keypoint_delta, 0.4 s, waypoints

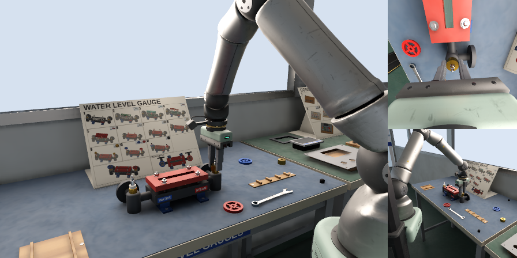R 68 330 847, 0 100 0, -52 0 85, 28. Camera 1262, 0 24 97, 100 0 0

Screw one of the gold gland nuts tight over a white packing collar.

R500499500469500523531500479
